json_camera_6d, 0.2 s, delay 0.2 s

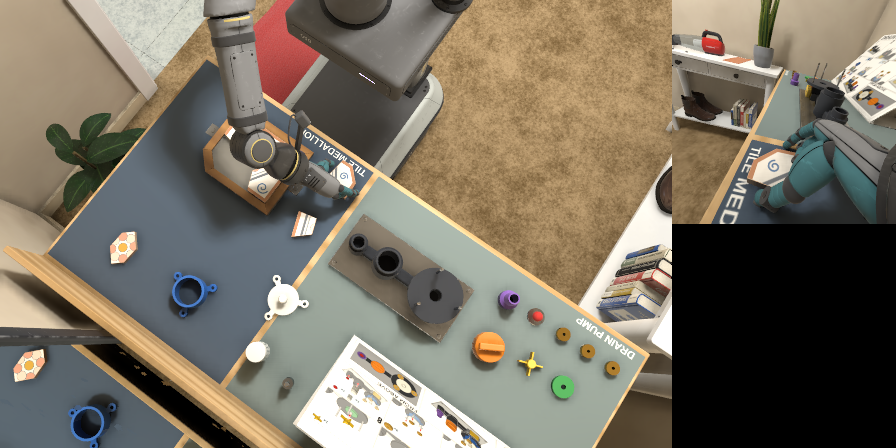R 13 -88 1100, 41 -16 90, 64 75 -16, 43, tips 13 2 105, 13 77 105, 6 36 62. Base. Camera 1075, 0 -20 -98
{"arm": {"position": [0.013, -0.088, 1.100], "rotation": [0.650, -0.639, -0.412, 0.641, 0.752, -0.155], "gripper": 0.043, "thumb": [0.013, 0.002, 0.105], "index": [0.013, 0.077, 0.105], "middle": [0.006, 0.036, 0.062]}, "base": [0.000, 0.000, 0.000]}

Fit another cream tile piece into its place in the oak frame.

{"arm": {"position": [0.013, -0.088, 1.100], "rotation": [0.650, -0.639, -0.410, 0.641, 0.752, -0.156], "gripper": 0.035, "thumb": [0.013, 0.006, 0.105], "index": [0.013, 0.071, 0.105], "middle": [0.006, 0.036, 0.062]}, "base": [0.000, 0.000, 0.000]}
